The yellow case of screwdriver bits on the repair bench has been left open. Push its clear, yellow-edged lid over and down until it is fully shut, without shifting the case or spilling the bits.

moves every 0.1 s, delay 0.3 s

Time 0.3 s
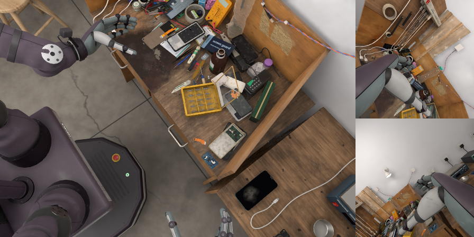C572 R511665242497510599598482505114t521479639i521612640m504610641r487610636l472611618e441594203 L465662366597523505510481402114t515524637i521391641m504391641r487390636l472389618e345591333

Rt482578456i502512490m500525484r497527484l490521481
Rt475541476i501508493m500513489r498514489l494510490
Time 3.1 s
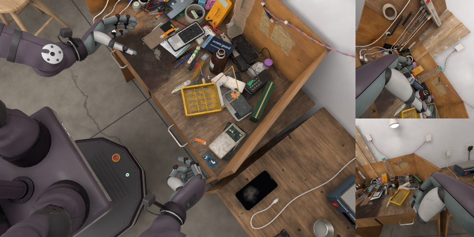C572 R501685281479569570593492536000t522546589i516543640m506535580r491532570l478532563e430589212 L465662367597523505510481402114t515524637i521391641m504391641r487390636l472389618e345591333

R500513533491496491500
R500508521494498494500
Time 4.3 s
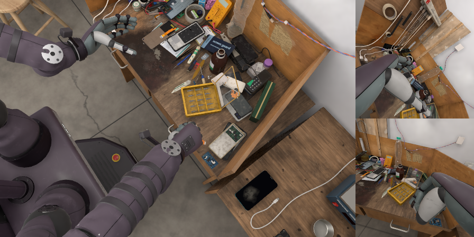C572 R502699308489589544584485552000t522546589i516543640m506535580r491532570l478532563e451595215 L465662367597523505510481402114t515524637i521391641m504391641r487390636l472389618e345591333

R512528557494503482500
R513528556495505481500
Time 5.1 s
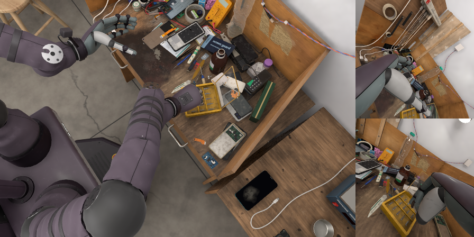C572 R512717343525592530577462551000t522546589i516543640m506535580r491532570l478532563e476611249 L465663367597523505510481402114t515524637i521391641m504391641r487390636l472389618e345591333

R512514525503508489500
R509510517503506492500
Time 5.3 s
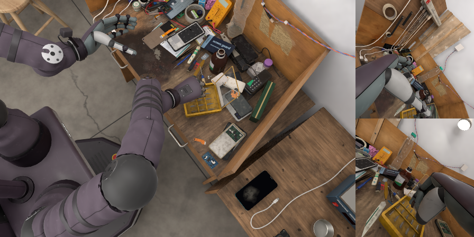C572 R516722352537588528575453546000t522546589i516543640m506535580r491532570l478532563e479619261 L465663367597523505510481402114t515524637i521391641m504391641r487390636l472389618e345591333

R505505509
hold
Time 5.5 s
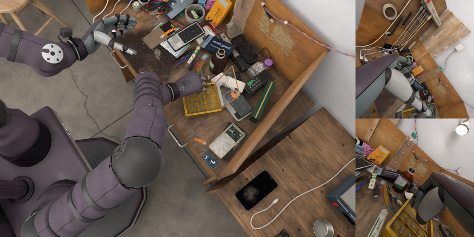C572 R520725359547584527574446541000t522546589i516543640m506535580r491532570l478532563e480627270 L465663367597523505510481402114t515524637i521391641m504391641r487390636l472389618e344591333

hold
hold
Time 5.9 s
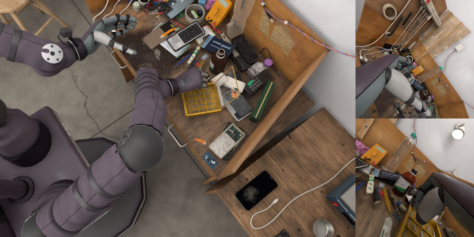C572 R523728363554580526572440536000t522546589i516543640m506535580r491532570l478532563e480633276 L465663367597523505510481402114t515524637i521391641m504391641r487390636l472389618e344591333

R500499498
hold
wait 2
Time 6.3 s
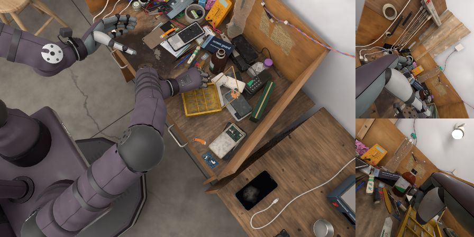C572 R523728363554580527572440536000t522546589i516543640m506535580r491532570l478532563e480633276 L465663367597523505510481402114t515524637i521391641m504391641r487390636l472389618e344591333

R503505501
R508511502
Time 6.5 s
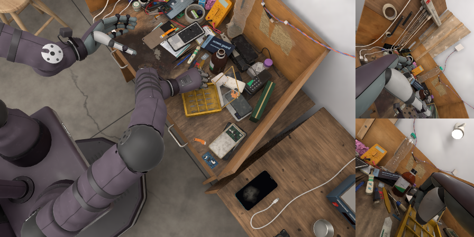C572 R523728363554580527572440536000t522546589i516543640m506535580r491532570l478532563e480633276 L465663367597523505510481402114t515524637i521391641m504391641r487390636l472389618e344591333

R512514502500501499500
R514511502
R513507502
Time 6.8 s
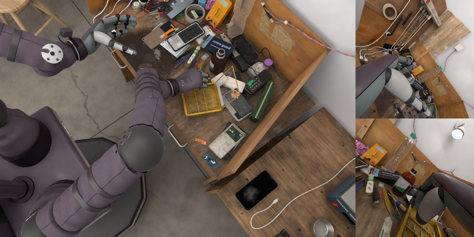C572 R523728363554580527572440536000t522546589i516543640m506535580r491532570l478532563e480633276 L465662367597523505510481402114t515524637i521391641m504391641r487390636l472389618e344591333

R513502502
R512500502
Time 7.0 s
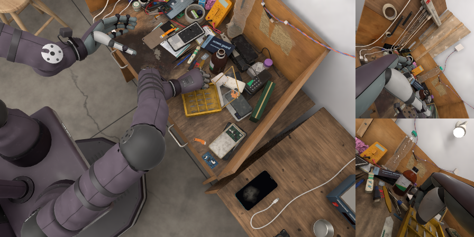C572 R525731364554580526572440535000t522546589i516543640m506535580r491532570l478532563e481635277 L465663367597523505510481402114t515524637i521391641m504391641r487390636l472389618e344591333

R512499502
R511499502
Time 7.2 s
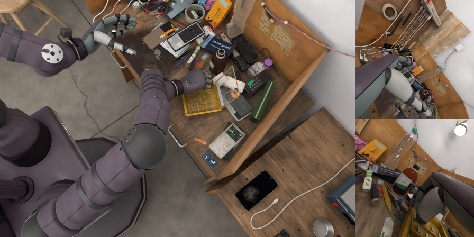C572 R528732364555580526571439535000t522546589i516543640m506535580r491532570l478532563e481637278 L465663367597523505510481402114t515524637i521391641m504391641r487390636l472389618e344591333

R510498502
R505493500501500499500
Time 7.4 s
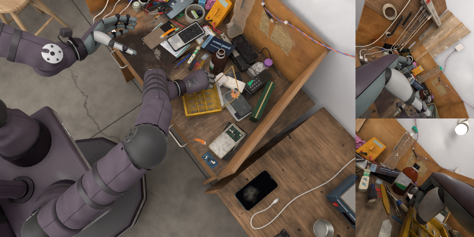C572 R530733365555580526571439535000t522546589i516543640m506535580r491532570l478532563e482638278 L465663367597523505510481402114t515524637i521391641m504391641r487390636l472389618e344591333

R499486497502500497500
R496474492503500495500
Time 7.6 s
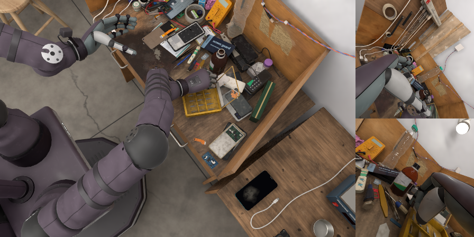C572 R532733365555580526571439535000t522546589i516543640m506535580r491532570l478532563e482638278 L465663367597523505510481402114t515524637i521391641m504391641r487390636l472389618e344591333

R496464488504500493500
R501454482504500491500e496473480
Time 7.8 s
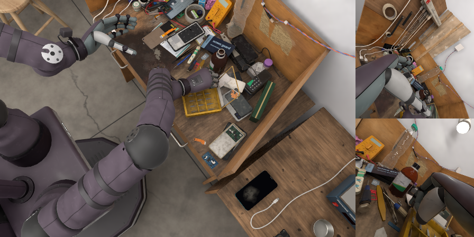C572 R533732366555579526571439535000t522546589i516543640m506535580r491532570l478532563e482639278 L465663367597523505510481402114t515524637i521391641m504391641r487390636l472389618e344591333

R507448477505500490500
R515445473505500490500
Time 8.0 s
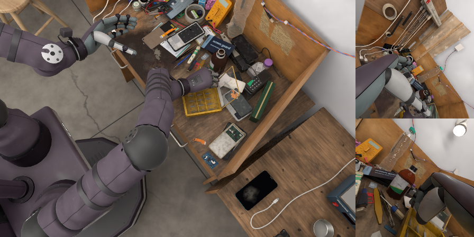C572 R533729365557578528570437534000t522546589i516543640m506535580r491532570l478532563e482636277 L465663367597523505510481402114t515524637i521391641m504391641r487390636l472389618e344591333

R520446473505500490500
R523453475504500491500
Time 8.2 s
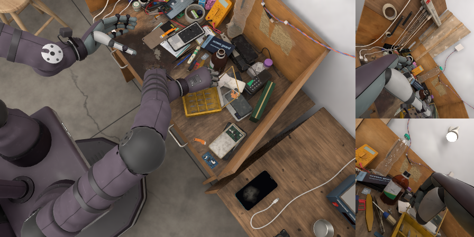C572 R533719361562573530565431532000t522546589i516543640m506535580r491532570l478532563e481629271 L465662367597523505510481402114t515524637i521391641m504391641r487390636l472389618e344591333

R524462478504500491500
R522472484504500492500
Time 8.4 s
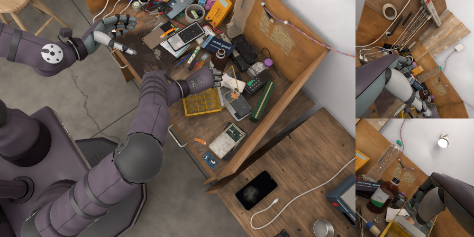C572 R536709357566568532561426530000t522546589i516543640m506535580r491532570l478532563e479623266 L465662367597523505510481402114t515524637i521391641m504391641r487390636l472389618e344591333

R518480489503500494500
R512489494502500496500
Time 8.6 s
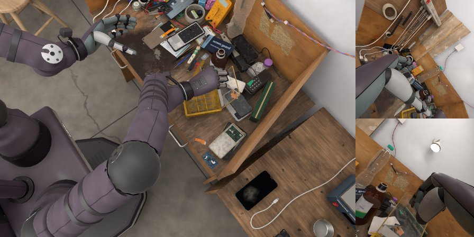C572 R539702354569564534558423528000t522546589i516543640m506535580r491532570l478532563e479621264 L465662367597523505510481402114t515524637i521391641m504391641r487390636l472389618e344591333

hold
hold
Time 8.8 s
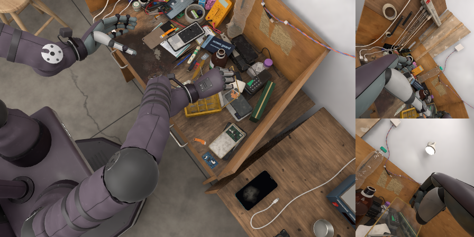C572 R545696350572559536553419526000t522546589i516543640m506535580r491532570l478532563e479619260 L465662367597523505510481402114t515524637i521391641m504391641r487390636l472389618e344591333

hold
hold
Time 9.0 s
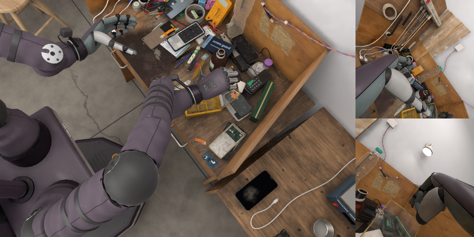C572 R546694350573558536552418526000t522546589i516543640m506535580r491532570l478532563e479618260 L465662367597523505510481402114t515524637i521391641m504391641r487390636l472389618e344591333

R507502501
R515505503
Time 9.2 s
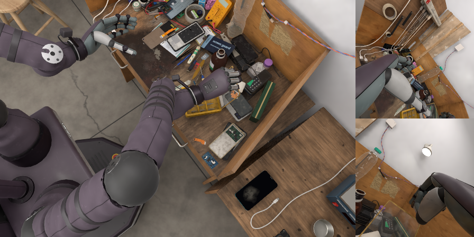C572 R547694349574557536551418525000t522546589i516543640m506535580r491532570l478532563e479619260 L465663367597523505510481402114t515524637i521391641m504391641r487390636l472389618e344591333

R519512504
R516518503500500501500
R507522501
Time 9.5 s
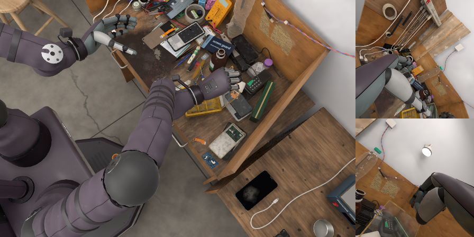C572 R548694350574557536551418525000t522546589i516543640m506535580r491532570l478532563e479619260 L465662367597523505510481402114t515524637i521391641m504391641r487390636l472389618e344591333

R499523499
R491520498
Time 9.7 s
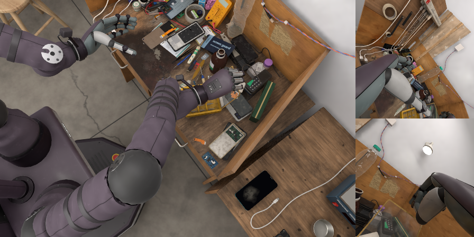C572 R551696350574557536551418525000t522546589i516543640m506535580r491532570l478532563e480621261 L465663367597523505510481402114t515524637i521391641m504391641r487390636l472389618e344591333

R485514497
R481504496e500500500
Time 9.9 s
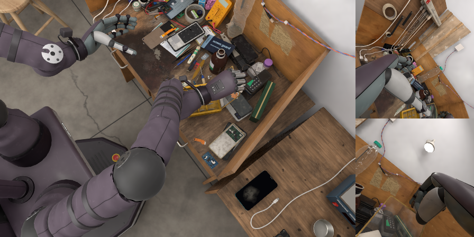C572 R553701351573558536552418525000t522546589i516543640m506535580r491532570l478532563e482625263 L465663367597523505510481402114t515524637i521391641m504391641r487390636l472389618e344591333

R477497495
R473493494
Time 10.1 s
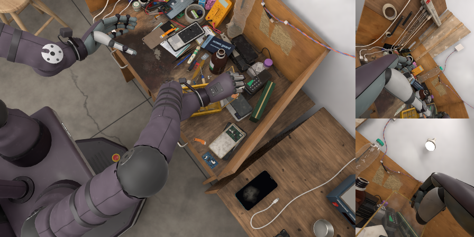C572 R552704351573558536552418525000t522546589i516543640m506535580r491532570l478532563e483626264 L465663367597523505510481402114t515524637i521391641m504391641r487390636l472389618e344591333

R468493494499500502500
R463495493498500503500
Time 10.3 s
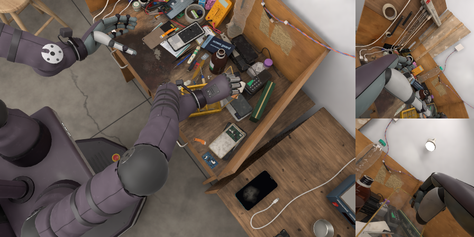C572 R548705350573557536552418525000t522546589i516543640m506535580r491532570l478532563e483625264 L465663367597523505510481402114t515524637i521391641m504391641r487390636l472389618e344591333

R459498493498500504500
R457504492498500504500
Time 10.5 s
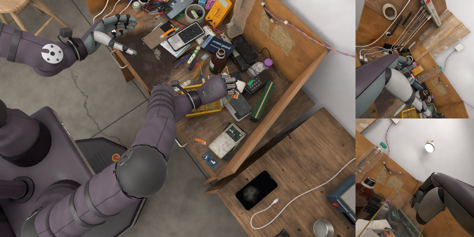C572 R545705349573558536552418525000t522546589i516543640m506535580r491532570l478532563e482625263 L465662367597523505510481402114t515524637i521391641m504391641r487390636l472389618e344591333

R456510492498500505500
R458517492497500505500
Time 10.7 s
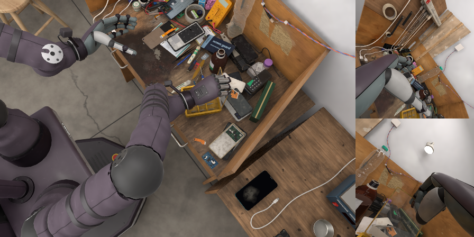C572 R539704348572559536553419526000t522546589i516543640m506535580r491532570l478532563e480622263 L465662367597523505510481402114t515524637i521391641m504391641r487390636l472389618e344591333

R461522493497500504500
R465526494498500504500
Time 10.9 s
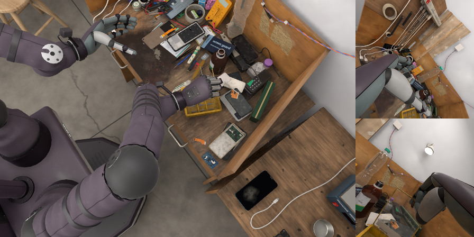C572 R531704347571561535555421527000t522546589i516543640m506535580r491532570l478532563e478620263 L465662367597523505510481402114t515524637i521391641m504391641r487390636l472389618e344591333

R470529495498500504500e505515515
R477529495498500504500
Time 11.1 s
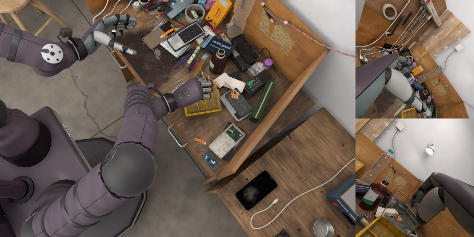C572 R524707345569564534557423528000t522546589i516543640m506535580r491532570l478532563e477619264 L465662367597523505510481402114t515524637i521391641m504391641r487390636l472389618e344591333

R482529496498501504500
R487527497
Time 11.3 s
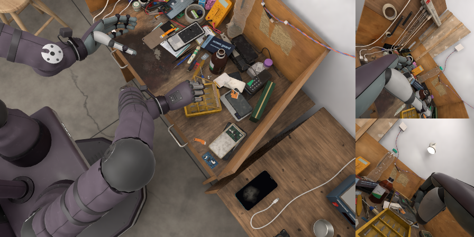C572 R517712344567566533559425529000t522546589i516543640m506535580r491532570l478532563e477620267 L465662367597523505510481402114t515524637i521391641m504391641r487390636l472389618e344591333

R490523498499500502500
R493519498
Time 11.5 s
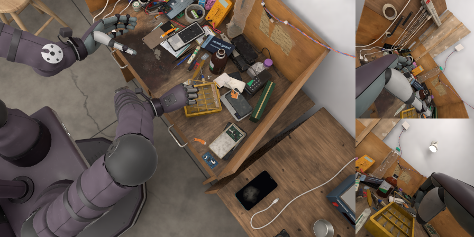C572 R513717344566568533561427530000t522546589i516543640m506535580r491532570l478532563e478623269 L465662367597523505510481402114t515524637i521391641m504391641r487390636l472389618e345590333

R495516498
R497513499500500501500
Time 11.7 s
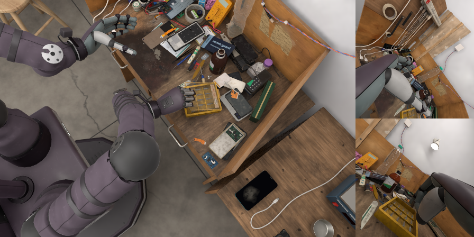C572 R510722343565569531563428530000t522546589i516543640m506535580r491532570l478532563e479626272 L465663367597523505510481402114t515524637i521391641m504391641r487390636l472389618e345590333

R498511499
R499508499
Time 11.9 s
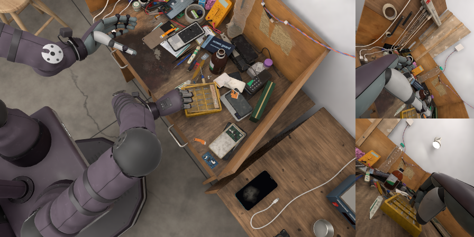C572 R509726343564570531563429531000t522546589i516543640m506535580r491532570l478532563e479629274 L465663367597523505510481402114t515524637i521391641m504391641r487390636l472389618e345590333

R499507499
R499506499
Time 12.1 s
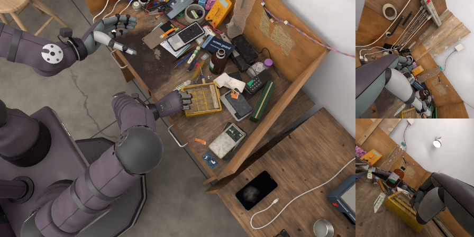C572 R508729343564571531563429531000t522546589i516543640m506535580r491532570l478532563e480631275 L465663367597523505510481402114t515524637i521391641m504391641r487390636l472389618e345590333

R500505499
hold
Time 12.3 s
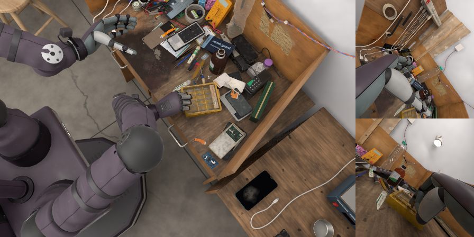C572 R508731343563571531564429531000t522546589i516543640m506535580r491532570l478532563e480633276 L465663367597523505510481402114t515524637i521391641m504391641r487390636l472389618e345590333

hold
hold
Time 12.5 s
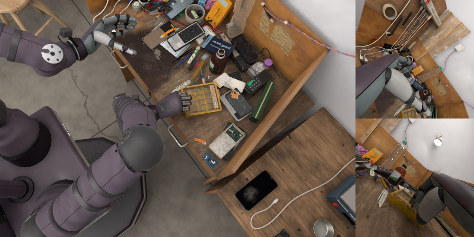C572 R508732343563571531564429531000t522546589i516543640m506535580r491532570l478532563e480633277 L465663367597523505510481402114t515524637i521391641m504391641r487390636l472389618e345590333

R499492499500500499500
R499483499501500499500i500499501
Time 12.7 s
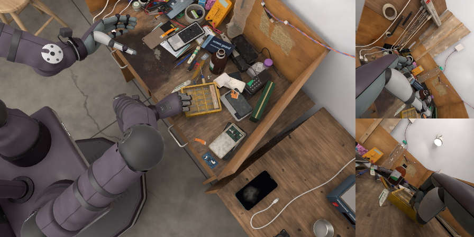C572 R508732343563571531564429531000t522546589i516543640m506535580r491532570l478532563e480634277 L465662367597523505510481402114t515524637i521391641m504391641r487390636l472389618e345590333

R498469499502500498500
R497458498503500498500e492473481
R493449496504500497500i500500499e489467477
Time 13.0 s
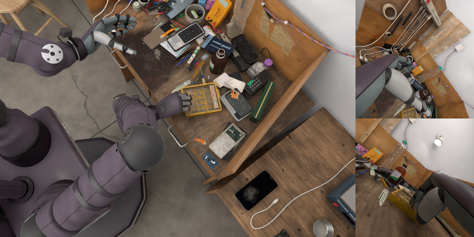C572 R508731343564570531563429531000t522546589i516543640m506535580r491532570l478532563e480632276 L465663367597523505510481402114t515524637i521391641m504391641r487390636l472389618e345590333

R491445494504500497500i500501500e486465475
R489448494504500497500i500501500e484467477
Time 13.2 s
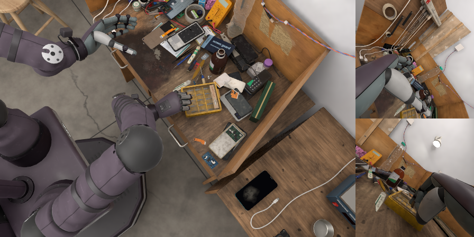C572 R508726343564569532563428530000t522546589i515542641m506535580r491532570l478532563e478628273 L465663367597523505510481402114t515524637i521391641m504391641r487390636l472389618e345591333

R488455493504500497500e485472480
R489465494503500497500
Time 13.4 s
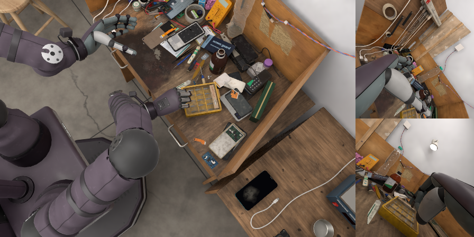C572 R507719342565568533562427529000t522546589i516542641m506535580r491532570l478532563e477625271 L465663367597523505510481402114t515524637i521391641m504391641r487390636l472389618e344591333

R490475494502501498500
R494485496
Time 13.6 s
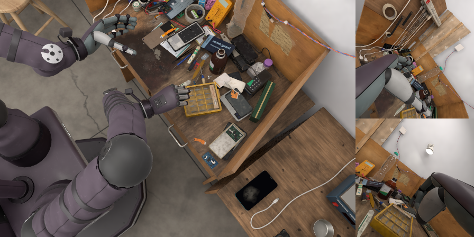C572 R505709341566566535560425527000t522546589i516543641m506535580r491532570l478532563e475618267 L465662367597523505510481402114t515524637i521391641m504391641r487390636l472389618e344591333

R497493498501500499500
hold
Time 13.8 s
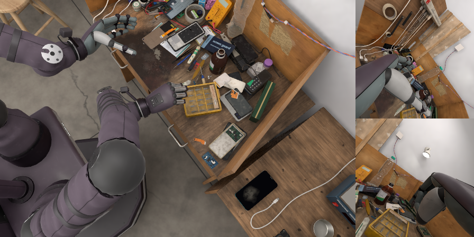C572 R503701340568564537559423525000t522546589i516543641m506535580r491532570l478532563e471613263 L465662367597523505510481402114t515524637i521391641m504391641r487390636l472389618e345591333

hold
hold
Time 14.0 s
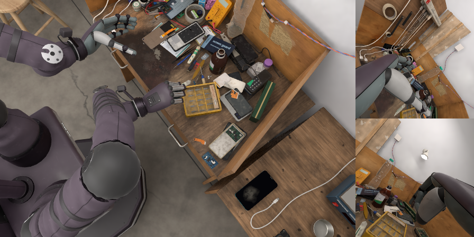C572 R502699340568563537559423524000t522546589i516543641m506535580r491532570l478532563e471612262 L465662367597523505510481402114t515524637i521391641m504391641r487390636l472389618e345591333

hold
hold
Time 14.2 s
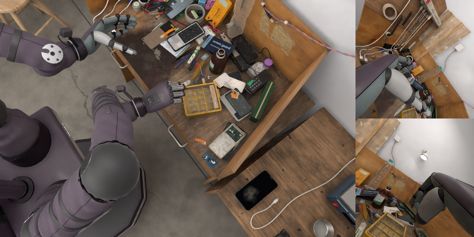C572 R502699340568563537558422524000t522546589i516543641m506535580r491532570l478532563e471612262 L465663367597523505510481402114t515524637i521391641m504391641r487390636l472389618e345591333

R499499499
hold
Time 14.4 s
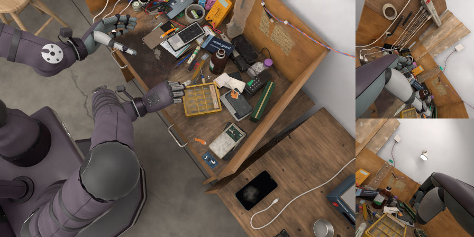C572 R502699340568563537558422524000t522546589i516543641m506535580r491532570l478532563e471612262 L465663367597523505510481402114t515524637i521391641m504391641r487390636l472389618e345591333

hold
hold
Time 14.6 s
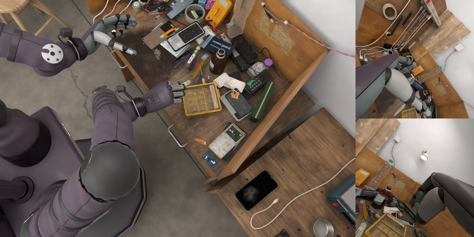C572 R502699340568563537558422524000t522546589i516543641m506535580r491532570l478532563e471612262 L465663367597523505510481402114t515524637i521391641m504391641r487390636l472389618e345591333

hold
hold
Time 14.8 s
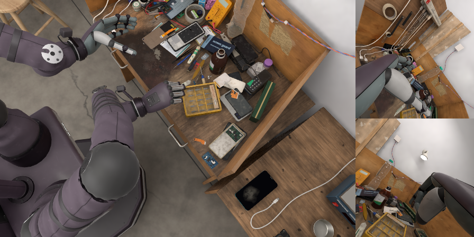C572 R502699340568563537558422524000t522546589i516543641m506535580r491532570l478532563e471612262 L465663367597523505510481402114t515524637i521391641m504391641r487390636l472389618e345591333

hold
hold
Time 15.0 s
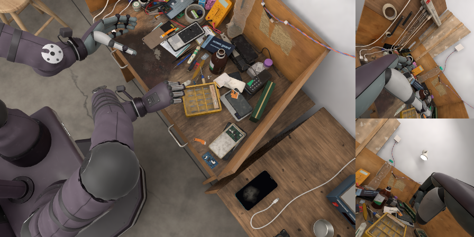C572 R502699340568563537558422524000t522546589i516543641m506535580r491532570l478532563e471612262 L465663367597523505510481402114t515524637i521391641m504391641r487390636l472389618e345591333

done
